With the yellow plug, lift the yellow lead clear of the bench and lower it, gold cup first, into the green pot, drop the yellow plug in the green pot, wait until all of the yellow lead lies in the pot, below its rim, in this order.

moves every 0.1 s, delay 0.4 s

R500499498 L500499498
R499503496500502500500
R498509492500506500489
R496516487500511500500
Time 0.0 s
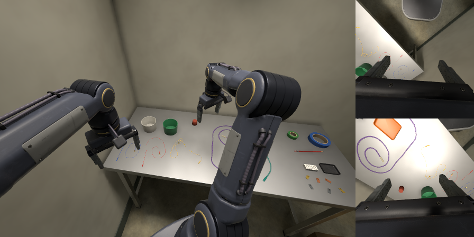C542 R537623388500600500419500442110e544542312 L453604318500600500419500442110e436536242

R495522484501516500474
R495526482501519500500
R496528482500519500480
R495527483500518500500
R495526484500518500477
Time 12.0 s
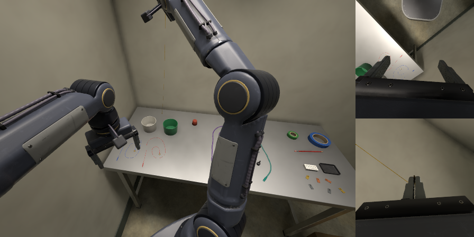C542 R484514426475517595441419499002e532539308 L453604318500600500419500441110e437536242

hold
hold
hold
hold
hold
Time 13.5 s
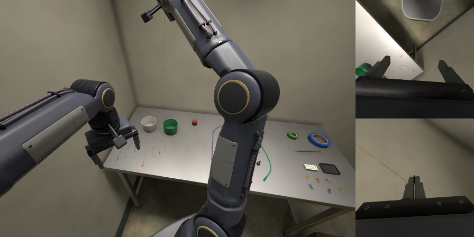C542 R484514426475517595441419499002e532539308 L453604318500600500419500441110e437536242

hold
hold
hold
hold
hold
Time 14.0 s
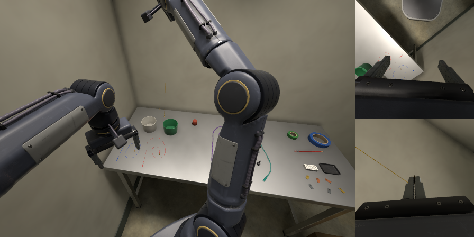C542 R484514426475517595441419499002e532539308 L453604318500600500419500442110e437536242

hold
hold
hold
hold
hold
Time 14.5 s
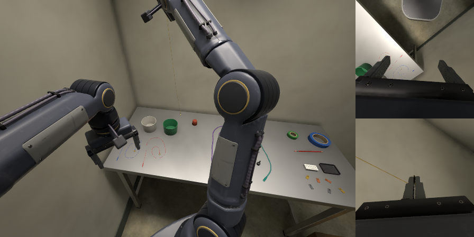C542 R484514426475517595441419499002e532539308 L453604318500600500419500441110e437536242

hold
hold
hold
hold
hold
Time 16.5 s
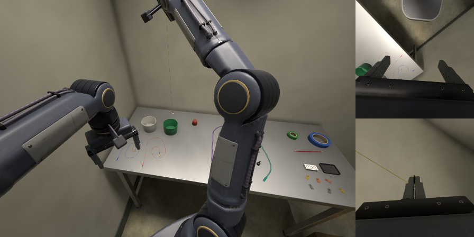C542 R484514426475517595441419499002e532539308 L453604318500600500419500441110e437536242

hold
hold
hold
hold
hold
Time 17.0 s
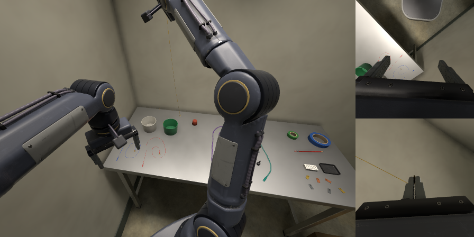C542 R484514426475517595441419499002e532539308 L453604318500600500419500441110e437536242

hold
hold
hold
hold
hold
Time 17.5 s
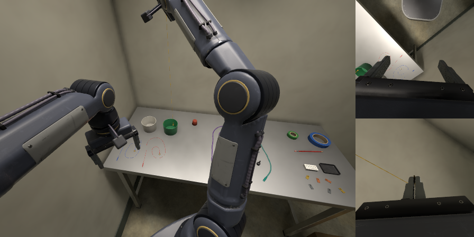C542 R484514426475517595441419499002e532539308 L453604318500600500419500441110e437536242

hold
hold
hold
hold
hold
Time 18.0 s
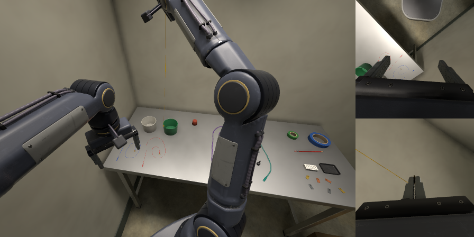C542 R484514426475517595441419499002e532539308 L453604318500600500419500441110e437536242

hold
hold
hold
hold
hold
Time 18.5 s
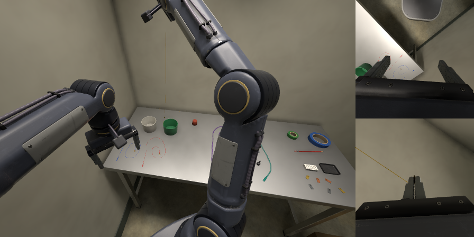C542 R484514426475517595441419499002e532539308 L453604318500600500419500441110e437536242

hold
hold
hold
hold
hold
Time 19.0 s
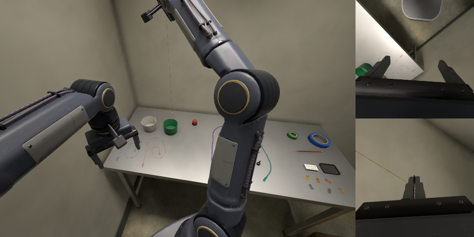C542 R484514426475517595441419499002e532539308 L453604318500600500419500441110e437536242

hold
hold
hold
hold
hold
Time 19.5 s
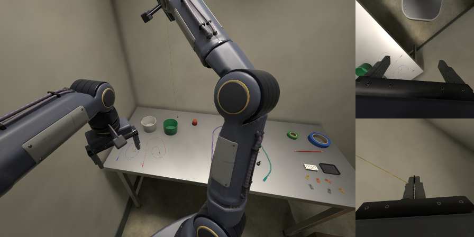C542 R484514426475517595441419499002e532539308 L453604318500600500419500441110e437536242

hold
hold
hold
hold
hold
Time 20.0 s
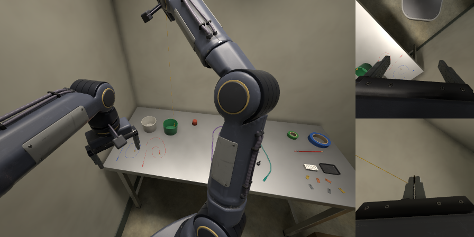C542 R484514426475517595441419499002e532539308 L453604318500600500419500441110e437536242

hold
hold
hold
hold
hold
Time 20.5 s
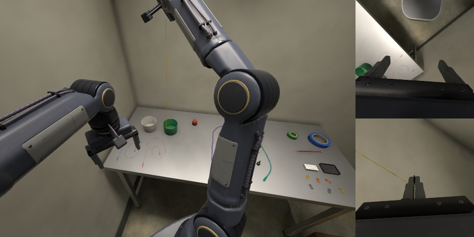C542 R484514426475517595441419499002e532539308 L453604318500600500419500441110e437536242

hold
hold
hold
hold
hold
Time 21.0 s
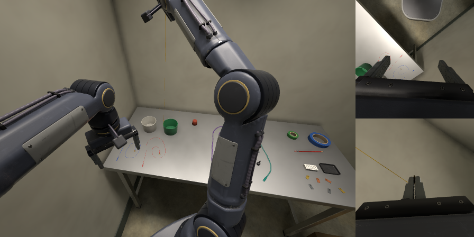C542 R484514426475517595441419499002e532539308 L453604318500600500419500441110e437536242

hold
hold
hold
hold
hold
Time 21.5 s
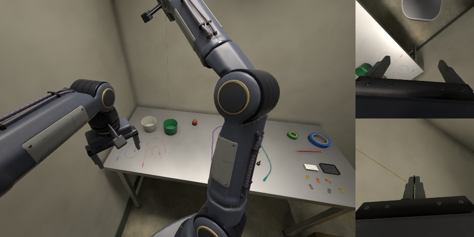C542 R484514426475517595441419499002e532539308 L453604318500600500419500441110e437536242

hold
hold
hold
hold
hold
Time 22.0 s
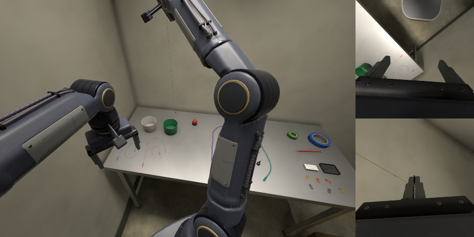C542 R484514426475517595441419499002e532539308 L453604318500600500419500441110e437536242

hold
hold
hold
hold
hold
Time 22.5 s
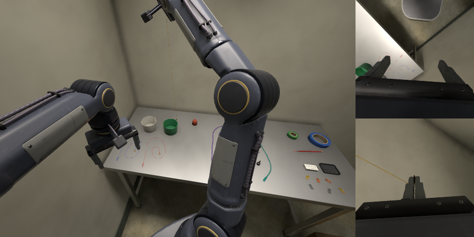C542 R484514426475517595441419499002e532539308 L453604318500600500419500441110e437536242

hold
hold
hold
hold
hold
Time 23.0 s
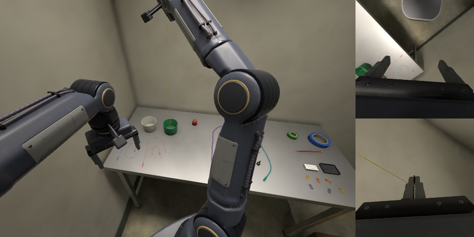C542 R484514426475517595441419499002e532539308 L453604318500600500419500441110e437536242

hold
hold
hold
hold
hold
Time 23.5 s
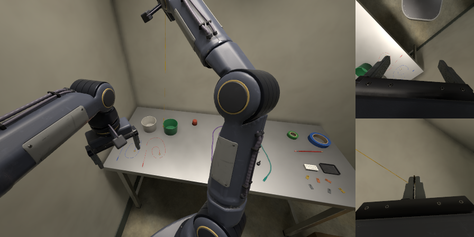C542 R484514426475517595441419499002e532539308 L453604318500600500419500441110e437536242

hold
hold
hold
hold
hold
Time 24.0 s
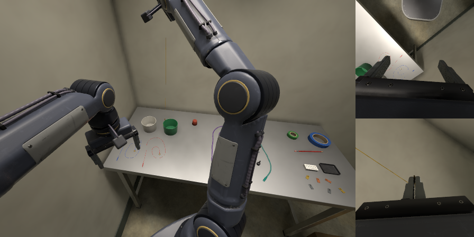C542 R484514426475517595441419499002e532539308 L453604318500600500419500441110e437536242

hold
hold
hold
hold
hold
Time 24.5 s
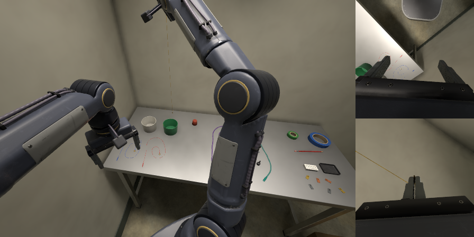C542 R484514426475517595441419499002e532539308 L453604318500600500419500441110e437536242

hold
hold
hold
hold
hold
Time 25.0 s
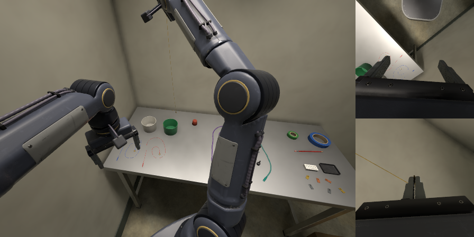C542 R484514426475517595441419499002e532539308 L453604318500600500419500441110e437536242

hold
hold
hold
hold
hold
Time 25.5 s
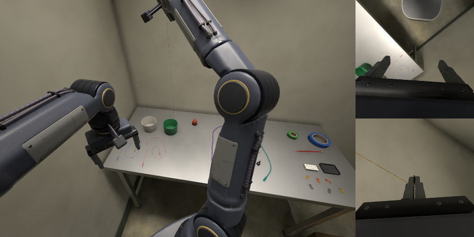C542 R484514426475517595441419499002e532539308 L453604318500600500419500441110e437536242

hold
hold
hold
hold
hold
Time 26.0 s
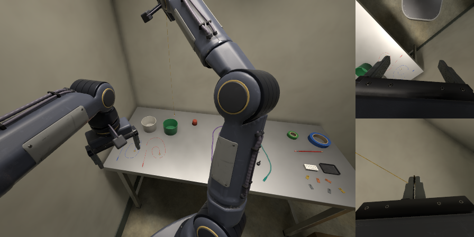C542 R484514426475517595441419499002e532539308 L453604318500600500419500441110e437536242

hold
hold
hold
hold
hold
